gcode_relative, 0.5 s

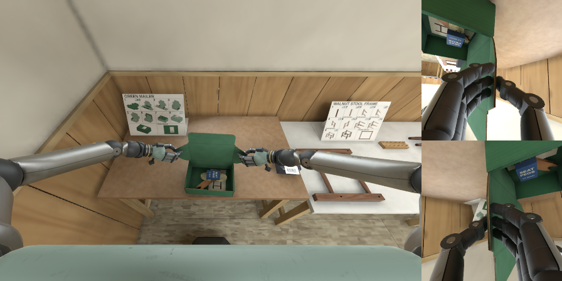R 559 -167 974, 40 71 -57, -87 50 1, 0, tips 0 -10 145, 23 6 146, 0 5 147, -23 6 147. L 579 179 973, 31 -75 -58, 93 38 0, 0, tips 0 11 144, 23 -5 145, 0 -5 146, -23 -6 147. Base. Head 0 52. Camera 131 0 1648, 62 0 -79, 0 -100 0

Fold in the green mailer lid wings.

T1 G91 G1 X-15.2 Y13.9 Z-0.5 A0.2 B0.1 C-20.5 S0.0
T1 M100 (middle) 0.0 -1.8 -1.7
T2 G91 G1 X-15.8 Y-9.6 Z0.6 A-0.1 B-0.5 C19.0 S0.0
